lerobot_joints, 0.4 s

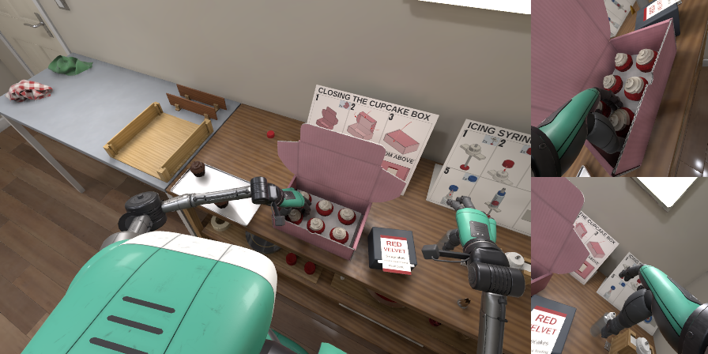R joints 12 52 14 118 54 -62 8, 531 -355 240, 43 7 -90, 89 14 44, 96, tips 15 -12 123, 24 105 124, 6 106 125, -10 39 70, -22 39 62. L joints 55 41 -65 107 50 -61 22, 487 49 45, -1 0 -100, -77 64 0, 63, tips 15 -8 124, 24 -86 125, 7 -86 125, -10 -40 66, -22 -39 59. Torso joints 299. Base. Camera 32 -150 913, 51 33 -79, 47 -88 -7
{"right_j1.pos": 12.5, "right_j2.pos": 52.5, "right_j3.pos": 13.6, "right_j4.pos": 118.0, "right_j5.pos": 54.2, "right_j6.pos": -62.4, "right_j7.pos": 7.9, "right_grip.pos": 100, "right_thumb_x.pos": 14.7, "right_thumb_y.pos": -11.6, "right_thumb_z.pos": 123.2, "right_index_x.pos": 23.9, "right_index_y.pos": 105.5, "right_index_z.pos": 124.1, "right_middle_x.pos": 6.1, "right_middle_y.pos": 106.2, "right_middle_z.pos": 125.1, "right_ring_x.pos": -10.0, "right_ring_y.pos": 39.5, "right_ring_z.pos": 70.0, "right_little_x.pos": -21.5, "right_little_y.pos": 39.0, "right_little_z.pos": 61.8, "left_j1.pos": 55.5, "left_j2.pos": 41.1, "left_j3.pos": -65.0, "left_j4.pos": 107.4, "left_j5.pos": 49.9, "left_j6.pos": -61.0, "left_j7.pos": 21.5, "left_grip.pos": 65, "left_thumb_x.pos": 15.3, "left_thumb_y.pos": -7.9, "left_thumb_z.pos": 124.2, "left_index_x.pos": 23.9, "left_index_y.pos": -85.6, "left_index_z.pos": 125.4, "left_middle_x.pos": 6.8, "left_middle_y.pos": -85.8, "left_middle_z.pos": 125.3, "left_ring_x.pos": -10.0, "left_ring_y.pos": -40.2, "left_ring_z.pos": 66.1, "left_little_x.pos": -21.6, "left_little_y.pos": -39.2, "left_little_z.pos": 59.2, "t1.pos": 298.8, "forward.pos": 0.0, "left.pos": 0.0, "turn_left.pos": 0.0}

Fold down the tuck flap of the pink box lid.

{"right_j1.pos": 25.3, "right_j2.pos": 53.0, "right_j3.pos": 1.2, "right_j4.pos": 117.2, "right_j5.pos": 48.4, "right_j6.pos": -67.9, "right_j7.pos": 16.3, "right_grip.pos": 79, "right_thumb_x.pos": 14.8, "right_thumb_y.pos": 1.8, "right_thumb_z.pos": 124.4, "right_index_x.pos": 23.8, "right_index_y.pos": 87.3, "right_index_z.pos": 125.3, "right_middle_x.pos": 6.1, "right_middle_y.pos": 91.9, "right_middle_z.pos": 125.1, "right_ring_x.pos": -10.0, "right_ring_y.pos": 40.5, "right_ring_z.pos": 66.0, "right_little_x.pos": -21.5, "right_little_y.pos": 38.9, "right_little_z.pos": 59.9, "left_j1.pos": 59.4, "left_j2.pos": 41.1, "left_j3.pos": -63.9, "left_j4.pos": 108.8, "left_j5.pos": 53.5, "left_j6.pos": -64.8, "left_j7.pos": 22.0, "left_grip.pos": 66, "left_thumb_x.pos": 15.6, "left_thumb_y.pos": -7.8, "left_thumb_z.pos": 124.2, "left_index_x.pos": 23.8, "left_index_y.pos": -85.8, "left_index_z.pos": 125.4, "left_middle_x.pos": 6.8, "left_middle_y.pos": -86.1, "left_middle_z.pos": 125.3, "left_ring_x.pos": -10.0, "left_ring_y.pos": -40.1, "left_ring_z.pos": 66.1, "left_little_x.pos": -21.1, "left_little_y.pos": -38.4, "left_little_z.pos": 58.5, "t1.pos": 300.3, "forward.pos": 0.0, "left.pos": 0.0, "turn_left.pos": 0.0}
